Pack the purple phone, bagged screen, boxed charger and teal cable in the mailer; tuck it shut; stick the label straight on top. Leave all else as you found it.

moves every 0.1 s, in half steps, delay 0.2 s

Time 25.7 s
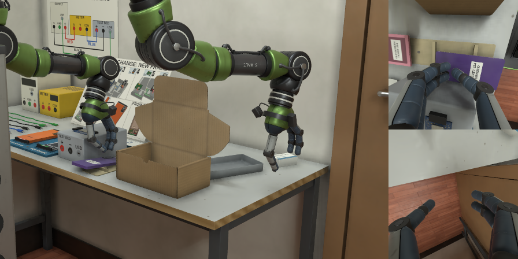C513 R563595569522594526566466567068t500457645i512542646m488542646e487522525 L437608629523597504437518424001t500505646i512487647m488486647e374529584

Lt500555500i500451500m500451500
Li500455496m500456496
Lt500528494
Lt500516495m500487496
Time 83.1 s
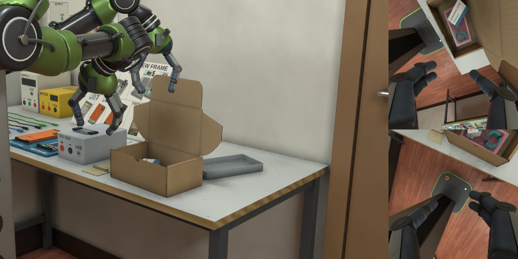C513 R446571549490596526598515485058t500462645i512537647m488537647e425516458 L479553581505599485595500531061t500540646i512461647m488461646e382536584

hold
L500498500
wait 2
B497499501
B487495503
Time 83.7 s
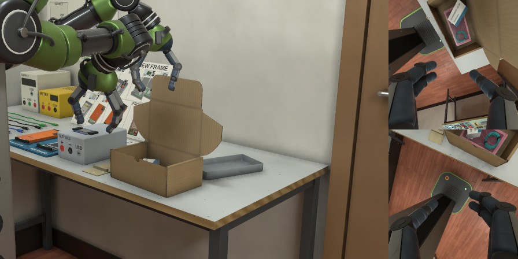C513 R446570549490596526598514485058t500462645i512537647m488537647e425513458 L479552581505599485595500531061t500540646i512461647m488461646e381533584

B474489506
B460484509
B451480512
B444478513
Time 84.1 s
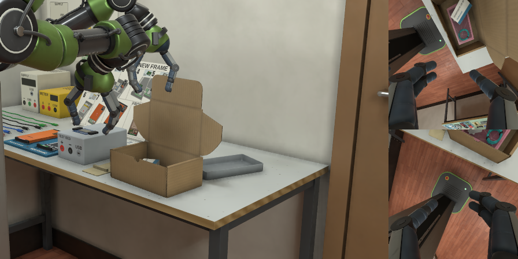C513 R444570544489596525598515486058t500462645i512537647m488537647e423513453 L477553576505599484595500532061t500540646i512461647m488461646e379533579

L499498496 B443477513
B445478513
B451480512
B461484510
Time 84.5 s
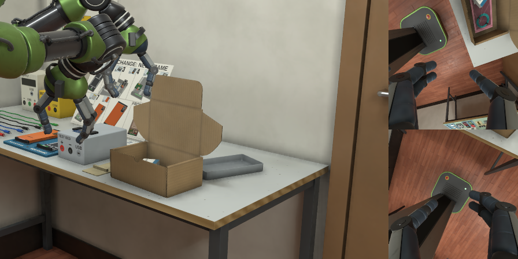C513 R433570520489596526598514489058t500462645i512537647m488537647e417513431 L465552553506599485594500535061t500540646i512461647m488461646e368533556

B473489506
R501500508 B487495503
hold
hold
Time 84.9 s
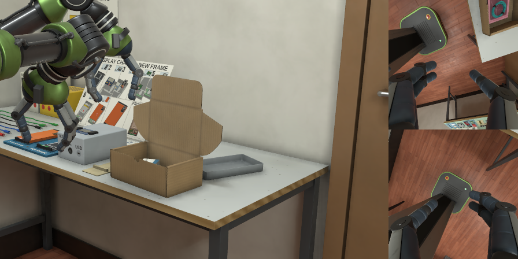C513 R428570506488596526599514492058t500462645i512537647m488537647e414513415 L458552540506599486593499537061t500540646i512461647m488461646e361533538

hold
hold
hold
hold
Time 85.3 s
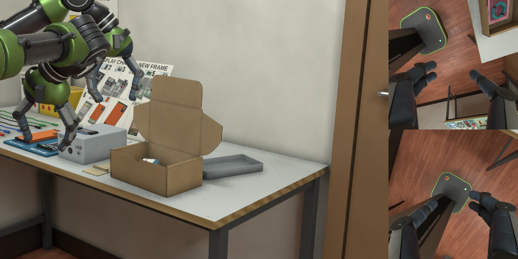C513 R428570508488596525599514492058t500462645i512537647m488537647e414513415 L459553542506599485593500538061t500540646i512461647m488461646e360533537

hold
hold
hold
R513500512504500497500t500505500i500495500m500495500 L499506522492486503500t500495500i500505500m500505500
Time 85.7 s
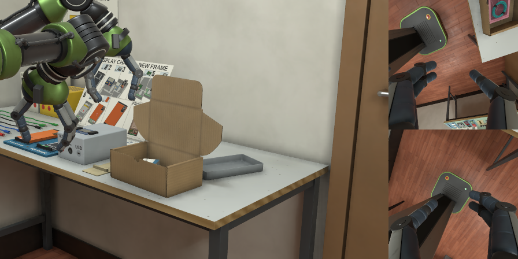C513 R428570507488596526599514492058t500462645i512537647m488537647e414513414 L458552540506599485593500538061t500540646i512461647m488461646e360533537

R526498521511500495500 L499510542485470506500
R546498536517500492500t500505500i500495500m500495500 L498516564474452511500t500495500i500505500m500505500
R558496550519498490500t500505500i500495500m500495500 L496520580468442512500t500495500i500505500m500505500
R571494559522498489500t500508499i500494499m500494499 L495522588464434514500t500495500i500505500m500505500
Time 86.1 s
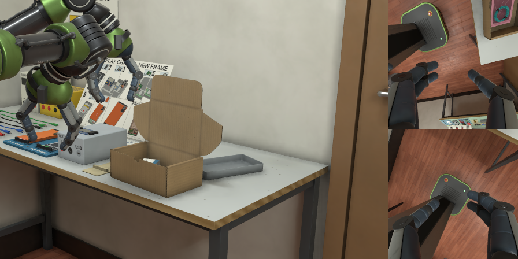C513 R431570509490595529599513492050t500466645i512533647m488533647e412514416 L459553544506598481589504546054t500536646i512465647m488465646e361533537

R577494564520498488500t500502500i500498500m500498500 L495520590462432513500t500496499i500503499m500502499
R579494564519498490500 L495518586462430513500t500487497i500510498m500509498
R579494562517498490500m500501500 L496516584462430511500t500496499i500503499m500503500
R579494560517498490500 L496514582463430509500t500502501i500499501m500500501
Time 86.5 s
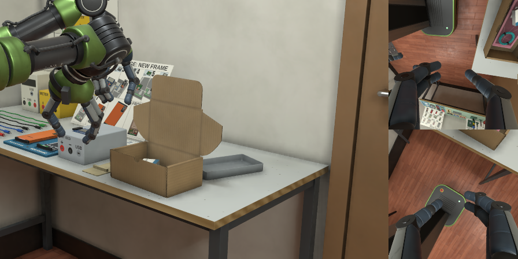C513 R442569519495592540600508495040t500471645i512529646m488528647e409519427 L458557558509592463565523572043t500530645i512470646m488470646e365532540

R581496561515498490500 L494512580461430509500i500497501
R581496561515498492500 L494510580461430509500t500504501
R581496561513498492500 L492508580461432509500
R581496559513496494500 L492508580463432509500
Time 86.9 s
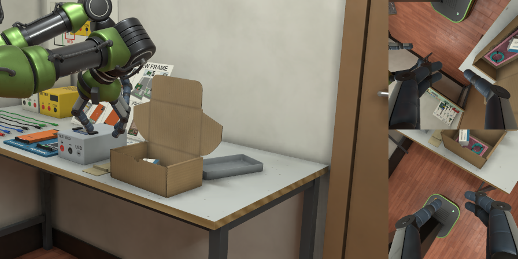C513 R456568530498587549600504497042t500470645i512529647m488529647e413525439 L458559572522583449531544584040t500529645i512472647m488472646e368532544

R582498557511496493500 L492506578463432509500
R584498557511496493500 L492506578461430509500
R584498557509498493500 L492504578461430509500
R584498557509498493500 L491504575461430509500
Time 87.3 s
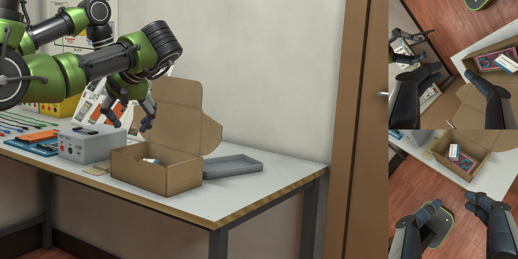C513 R471568541500583555600500499042t500470645i512529647m488529647e425531453 L457561587543570443491566575041t500530646i512471647m488471647e371531551

R582498557509498495500 L493504576461432509500
R582498557509498495500 L493504574460432511500
R583498559509496495500 L493504574458432511500
R583498559507496495500 L493504572458432511500
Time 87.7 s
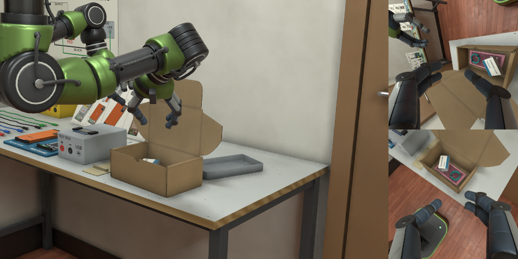C513 R485568551502580559600497501042t500470645i512529647m488529647e436533464 L456561600561560449462579548041t500530646i512471647m488471647e372529556

R581498559507496495500 L493506570458434511500
R581498561506498497500 L494506566458434513500
R579498560506498497500 L494506564458434513500
R579500562506498497500 L495506560456434515500
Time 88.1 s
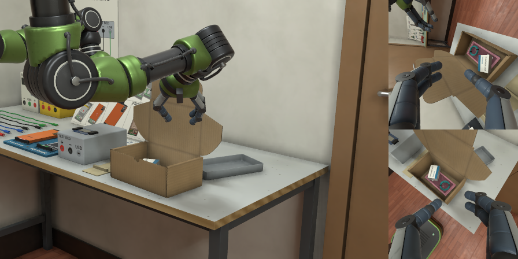C513 R499568562502578563600495503042t500470645i512529647m488529647e448532474 L456562612575553462445583509041t500530646i512471647m488471647e373528562

R577504564 L497508558456434515500
R570508565504498499500 L498510552456434517500
R561512562504498499500 L500512548456436517500
R540516551 L501512542453436518500
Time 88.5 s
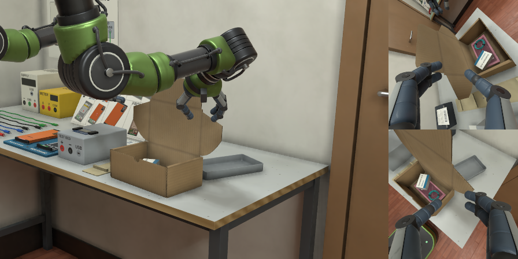C513 R511568571502576565600494504042t500470645i512529647m488529647e458530481 L456563621582552476443577472041t500530646i512471647m488471647e373526566

R522516537502498498500 L503512539453438518500
R507512521 L504512535453438520500
L504512529453438520500
L507512523453438522500
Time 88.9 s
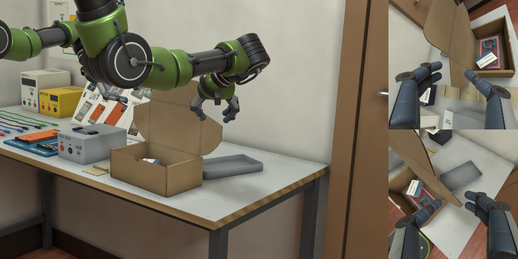C513 R518571580501575566600493505042t500470645i512529647m488529647e467526489 L456566629582557492453559434041t500530646i512471646m488471647e374525570

L508514517453438522500
L509514511451440522500
L509514507453442520500
L510514503460450517500
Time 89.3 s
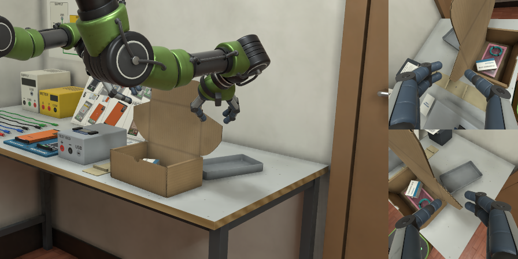C513 R518572581502575566600493505042t500470645i512529647m488529647e468526490 L457568633575566504476532408041t500530646i512471647m488471647e375523573

L510516499468460512500
L506512497481476508500
hold
hold
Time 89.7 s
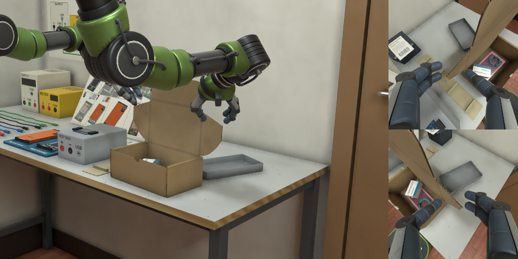C513 R518572581502575566600493505042t500470645i512529647m488529647e468526490 L459572634566575508503508400041t500530646i512471647m488471647e377523574

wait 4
L498498498
hold
hold
R489516511 L512516487
R479534524 L525534479
R469552534500502500500 L536552470500498500500
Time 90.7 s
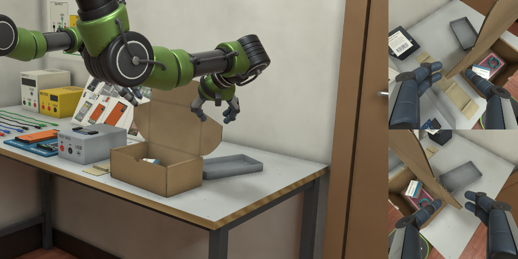C513 R518572581502575566600493505042t500470645i512529647m488529647e468526490 L459572634566575508504507400041t500530646i512471647m488471647e377523574

R467554536500506500500 L538554470498494500500
R473542525498520502500 L527540477496480501500
R483522510498534504500 L512522485496466501500
R492508497495544505500 L499506492496456503500
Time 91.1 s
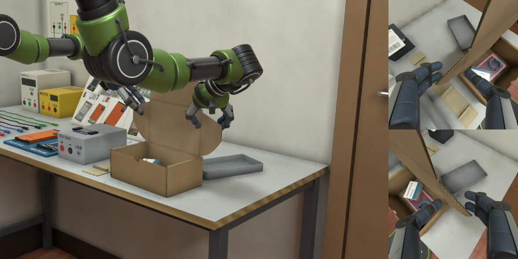C513 R514579586502575566600493504042t500470645i512529647m488529647e467525492 L464579631565575508505507400042t500530646i512471647m488471647e379522573

R495500491497548506500 L493500493494454503500
R497498492497548506500 L493498495494452503500
R495498493497548508500 L493498495494452503500
R495498495497548508500 L495498493494450503500
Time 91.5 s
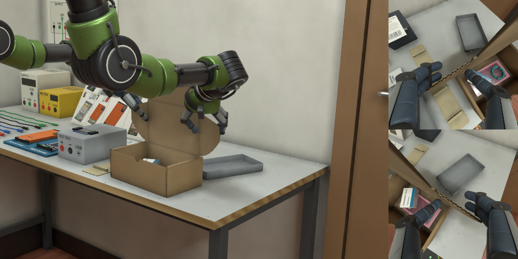C513 R513582587514577562598496483042t500470645i512529647m488529647e461528488 L466582629561577519526504403042t500530646i512471647m488471647e376526566

R490496497497548506500 L497496490494450503500
R486496496497550506500t500501500m500499500 L498496486494450503500
R484494496497550506500 L498494484494452503500
R482494498497550506500t500501500 L498494484494452501500
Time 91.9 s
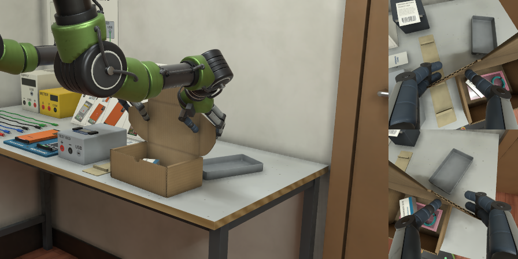C513 R512582586527579555590499457043t500469645i512529647m488530647e455530484 L465582629552579532552501414043t500530646i512471647m488470647e372529559

R482494498495550505500m500498500 L500494482496452501500m500502500
R482494500495550505500 L500494482496450503500
R482492500497548506500 L500494482494450503500m500503500
R482492500497548506500m500497500 L500492480494450503500
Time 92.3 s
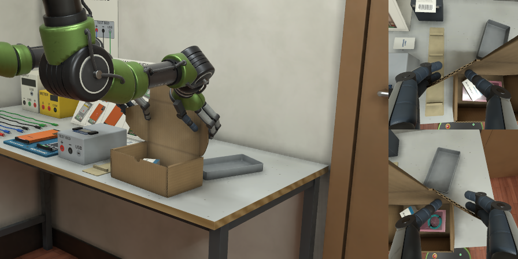C513 R510582585538582543575501433042t500470645i512529647m488530647e450532480 L464582627540582542573499432043t500530646i512471647m488469647e370530553

R482494500497548506500 L502492480494452503500m500503499
R480494500495550505500 L502492480494452503500m500503499
R480494501495550505500 L502494480496452503500
R479494503495546505500m500498499 L504494480496454503500
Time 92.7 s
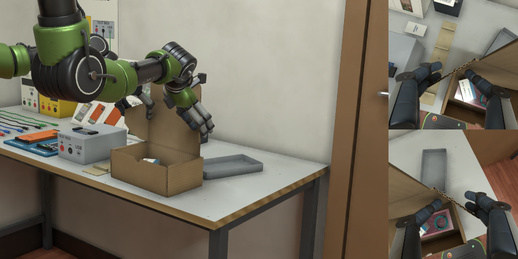C513 R508581585545584530553501415042t500470645i512529647m488529647e447532479 L464581624525584548589499455042t500530646i512471647m488470647e369531549

R477494505497542506500 L507496477496458503500
R470496510498530504500 L514496471496470503500
R466496516t500499500 L518496468
R472496515 L515496474m500503500
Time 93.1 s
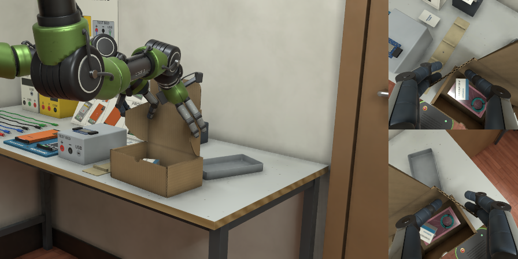C513 R505580585548586515529500404041t500471645i512529647m488529647e446532481 L465580621511586550598500480042t500530646i512471647m488471646e370531548

hold
hold
hold
hold
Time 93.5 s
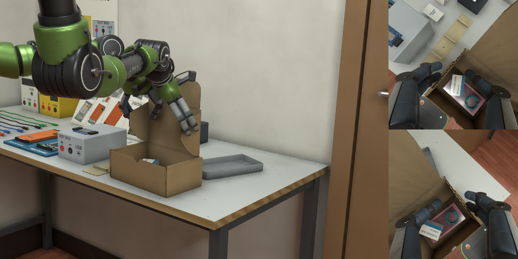C513 R500580587549587511522500402042t500470645i512529647m488529647e446531483 L467580617506587549599500487042t500530646i512471647m488471647e372531547

R498498498502496500500t500505500i500495500m500499500 L498498498500504498500t500495500i500505500m500501500
R496498498506490503500m500499500 L498498498499510494500
R497498496508484503500t500505500i500495500m500499500 L497496496497516492500t500495500i500505500
R497496496510482503500t500505500i500495500m500499500 L497496496497518492500t500495500i500505500
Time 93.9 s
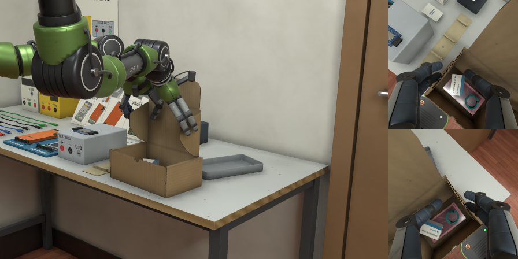C513 R500580588549587512523500403039t500472645i512527647m488529647e446531483 L467580617507587549599500486038t500528646i512474647m488471647e372531547

R497494496510480503500t500505500i500495500 L497494496497520492500t500495500i500505500
R496494498509480505500t500505500i500495500 L497496496497520490500t500495500i500505500
R497496496509478505500t500505500i500495500m500499500 L497496496495522489500t500495500i500505500
R496496498509478505500t500505500i500498500 L497496496495520489500t500495500i500505500
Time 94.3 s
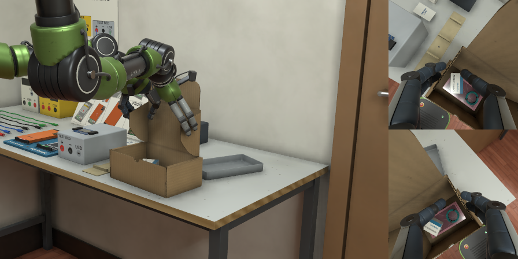C513 R500580587545587521533505406030t500478645i512521647m488530647e445532480 L467580616516587547597495476029t500521646i512480646m488470647e369531547

R497496496509478505500t500505500i500500499 L497494496495520489500t500495500i500499500
R497496496509480505500t500505500 L496496498495520489500t500495500i500500499
R497496496509480505500t500505500i500499499 L496496498497522490500t500495500i500500499
R497496496510480503500t500505500 L494496497497522492500t500495500
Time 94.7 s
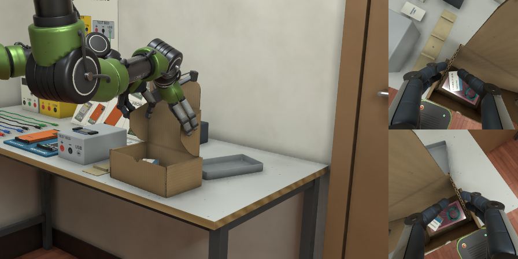C513 R499579587538587532546512412024t500485645i512522647m488530647e445532477 L467579616528587541592487463022t500515646i512480647m488471647e367532546

R497496496510478503500t500505500i500499500 L495496495497522492500t500495500i500501500
R497496494510478503500t500505500 L495496495495522489500t500495500i500501500
R497496494509478505500t500505500 L495496495495522489500t500499500
R497496494509480505500t500502499i500496499m500496499 L494496497495520489500t500494497i500507498m500508498
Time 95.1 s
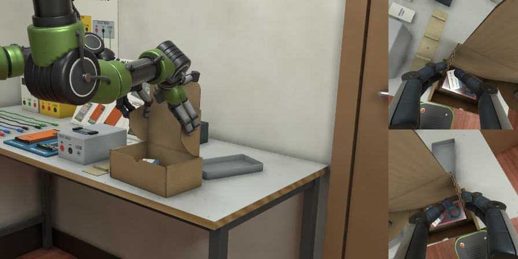C513 R499579587533586540554517418019t500490645i512523647m488530647e445532476 L467579615536586536587483454017t500509646i512479647m488471647e366532547

R497496496509480505500t500510494i500488496m500489497 L494496497497520490500t500485491i500516494m500516495
R497496496509480505500t500518488i500480492m500481494 L496496498497520490500t500477484i500523490m500523492
R497494496509478505500t500522485i500476490m500478493 L496496498497522492500t500481486i500522490m500519493
R499494494510480503500t500515490 L496496498497520492500t500483489i500521491m500516494
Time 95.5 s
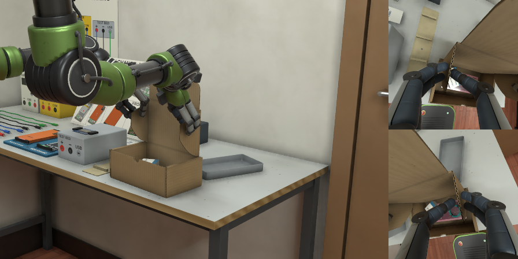C513 R498579586525584548563523426006t500499642i512520646m488524645e446532475 L466579615545584529580477444000t500499641i512484645m488480644e365532547

R499494496510482503500t500516490i500478491m500485495 L496496498497518492500t500484490m500516495
R496496498508486503500 L497496496497514492500
R496496500506490503500 L499496496t500483489m500515495
R496496500i500477491 L500496496498506498500
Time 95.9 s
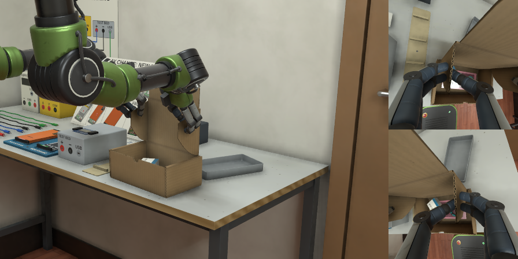C513 R498578585518582554570528434000t500502640i512518645m488519644e447532476 L466578615552582523572472436000t500499640i512484645m488482644e366532549

hold
hold
hold
R498508500500506498500 L498508498500494498500
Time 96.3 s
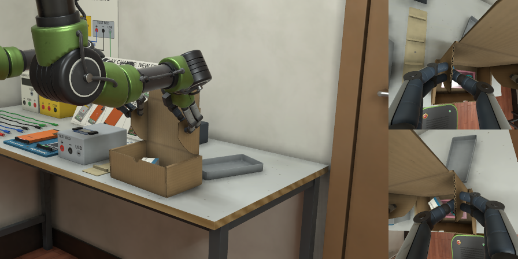C513 R498578585516581556572529437000t500502640i512519645m488519644e447532476 L465578615554582521570471434000t500499641i512484645m488482644e366531550

R498516500502514496500 L496516498502486496500
R491522493502514496500 L491524491504486497500
R483524488505512495500 L486524482507488495500
R476526481507506491500 L481528475509494495500
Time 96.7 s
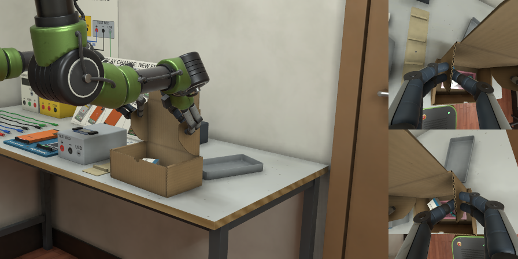C513 R499580585519581555569529434000t500502640i512517645m488519644e447532475 L465579615554581524572471437000t500499641i512484645m488482644e365532549

R474532479510502487500 L479534473513498494500
R474536479510500485500t500517489i500480492 L479538473515500492500
R474538479510500483500 L479540473517500490500
R474542479512500483500 L481544475518500488500t500482488i500518493
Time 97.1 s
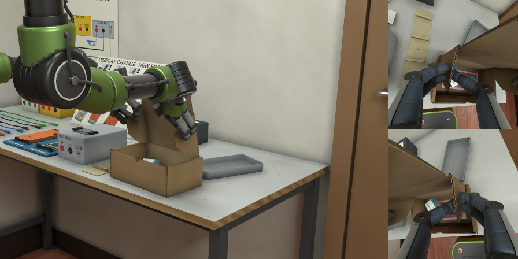C513 R496583582526577558568528432000t500502640i512517645m488519644e442533471 L462583612555577531573472438000t500499641i512486644m488482644e361532544

R478544481512498481500 L483546478520500488500
R480544481512498481500 L484546480519500490500
R484542484512498483500 L486544484517500490500
R488540486510498485500 L487542488515502490500
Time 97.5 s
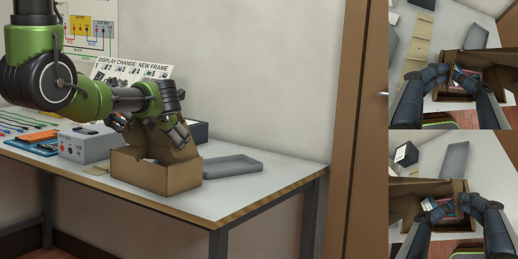C513 R492588579535569563571525434000t500502640i512516644m488518644e438533464 L459588608560569540572475435000t500499641i512486644m488483644e355533538

R492536487510498487500 L487538492515502492500
R495526491505500491500 L491528495
hold
R498508500t500518487i500482494 Li500517495
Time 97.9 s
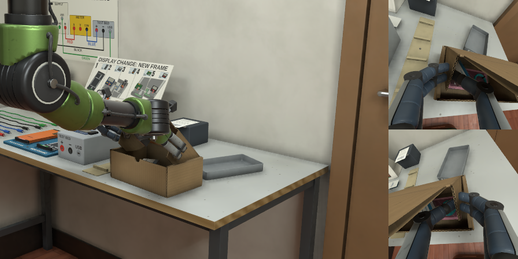C513 R491594576540561568573522436000t500502641i512516644m488517644e436533461 L457594607564561547570478433000t500499641i512486643m488483644e353533535

hold
hold
hold
Rt500509495i500491498m500493498 Lt500490494i500509497m500508497
Rt500500501i500499500m500499500 Lt500499500i500501500m500501500
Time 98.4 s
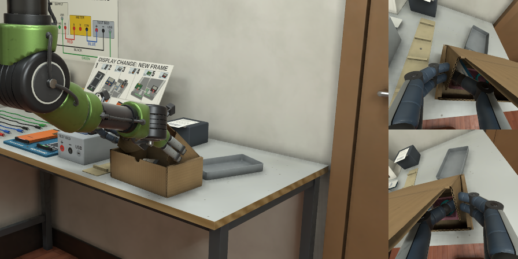C513 R491595576542560568573522436000t500502640i512516644m488518644e435533461 L456595606564560548570478432000t500499641i512486644m488483645e352533535

Rt500498500i500501500m500501500 Lt500501500i500499500m500499500
Rt500498500i500502500m500502500 Lt500503500i500498500m500497500
Rt500497500i500503500m500503500 Lt500503500i500497500m500497500
Rt500486502i500508501m500508501 Lt500514502i500492501m500492501
Rt500481503i500509501m500511501 Lt500518503i500489501m500490501
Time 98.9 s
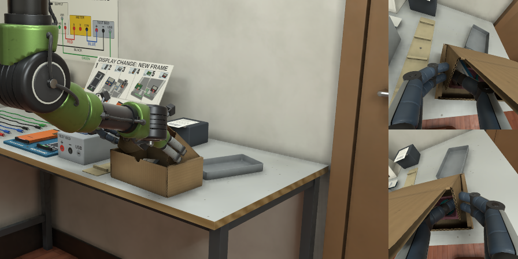C513 R491595576542560568574522436002t500500641i512518645m488520645e435533461 L456595606564561547570478432002t500502641i512484645m488480645e352533535

Rt500483503i500509501m500511501 Lt500516503i500489501m500494501
Rt500489502i500506501m500506501 Lt500510502i500496501m500498501
Ri500501501 Li500502501m500503501
R499498490t500497501i500497501m500503501 L492498499t500503501i500505501m500505501
